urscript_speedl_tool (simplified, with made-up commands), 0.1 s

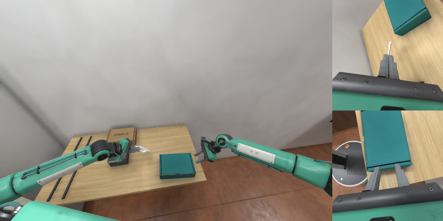R 191 681 363, -58 81 -3, -6 0 100, 34. L -169 602 376, 60 67 43, -35 71 -61, 0. Base. Head 10 39. Camera 795, 0 63 77, 100 0 0

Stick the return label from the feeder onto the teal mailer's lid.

right: speedl(in_tool([0.000, 0.000, 0.000, 0.00, 0.00, 0.00]), a=5)
right: rq_move(177)
left: speedl(in_tool([0.135, -0.070, 0.142, -0.21, 0.65, 0.62]), a=5)
left: rq_move(255)
set_base([0.000, 0.000, 0.00])
set_head([0.00, 0.00])
